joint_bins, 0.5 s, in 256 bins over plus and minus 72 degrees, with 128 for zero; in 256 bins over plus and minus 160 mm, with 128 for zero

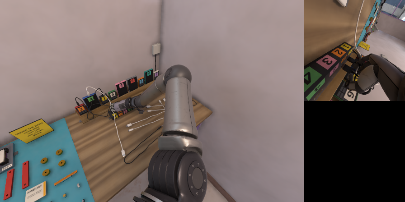R joints 134 67 -8 92 -97 36 -54, 519 -427 916, 81 -36 -46, 41 91 0, 11, tips 15 22 91, 14 56 92, 5 36 62, -8 34 56. Torso joints 817. Base. Head -63 46. Camera 87 -75 1491, 31 -61 -72, -89 -45 0

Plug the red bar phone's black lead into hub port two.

128 128 128 128 128 128 128 17 128 132 128 128 125 127 128 128 128 128 128 128 128 128 128 128 128 128
